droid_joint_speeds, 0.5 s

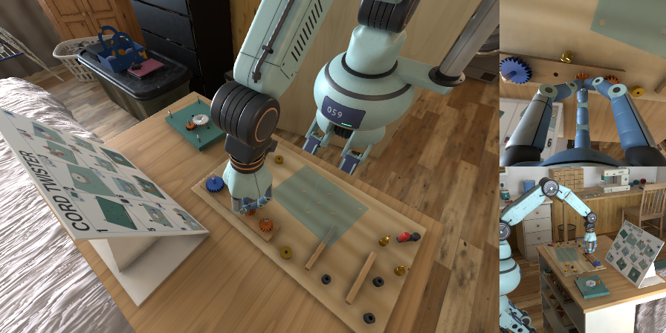R joints 0 41 86 0 44 -67, 553 2 857, 0 0 -100, 39 92 0, 3, tips 0 -8 146, 9 5 146, -8 4 146. Torso joints 270. Base. Camera 741 173 1306, -47 -42 -78, -64 76 -2

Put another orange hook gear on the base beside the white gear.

[0.18, -0.30, 0.19, 0.03, 0.10, 0.03, 1.00, 0.000, -0.008, 0.004, 0.009, 0.005, 0.006, -0.008, 0.005, 0.007, 0.000, 0.000, 0.000, 0.000]
